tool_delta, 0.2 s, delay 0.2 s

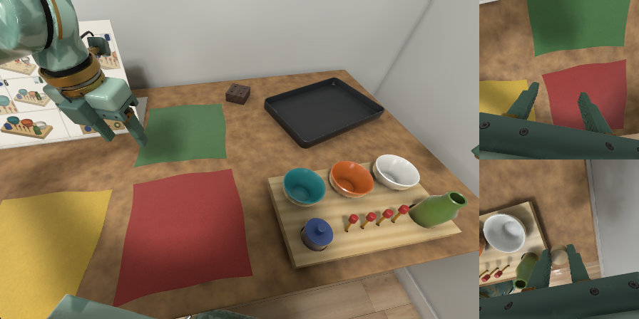R 489 287 253, 1 100 -1, 99 -1 15, 26. L -227 275 276, 2 100 8, 98 -1 -21, 64. Base. Head 11 51. Camera 441, 0 78 62, 100 0 0

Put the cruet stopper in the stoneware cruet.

R465447476500500500474 L500500500 B500500500
